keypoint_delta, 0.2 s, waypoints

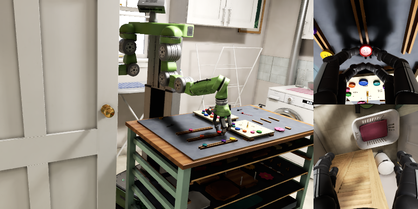R -574 442 1747, 0 100 0, 34 0 -94, 126, tips 18 -74 147, 18 74 147, -18 74 147, -18 -74 147. L 376 486 1292, 18 98 6, -34 0 94, 22, tips 19 19 146, 18 -19 146, -18 -6 143, -18 6 143. Base. Camera 522, 2 27 96, 100 -6 0

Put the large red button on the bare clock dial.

R500500500t500500500i500500500m500500500r500500500 L500492500505500487495500514t500487495i500518494m500505498r500495498 B500500500
